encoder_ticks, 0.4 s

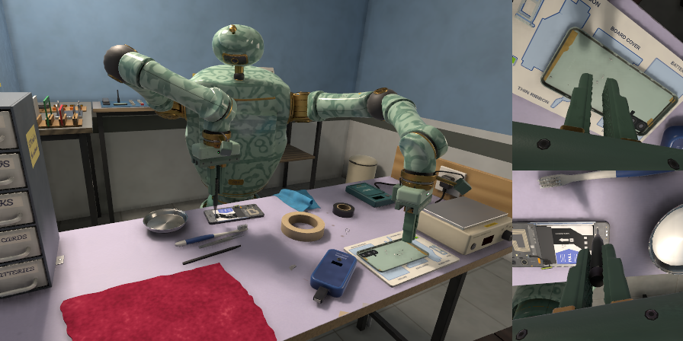R joints 138 17 -118 95 -88 85 -167, 546 -63 98, 0 -1 -100, 50 -86 1, 11. L joints 125 39 -123 59 -95 86 33, 694 386 53, 11 2 -99, 69 -73 6, 12. Torso joints 141. Base. Camera 1282 -34 419, -94 9 -34, 8 100 5
3613,2237,711,3132,1044,3011,147,11,3472,2497,650,2717,967,3022,2420,12,141,0,0,2048

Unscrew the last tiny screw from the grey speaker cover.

3619,2238,713,3132,1047,3018,177,0,3473,2497,650,2717,967,3022,2420,12,141,0,0,2048
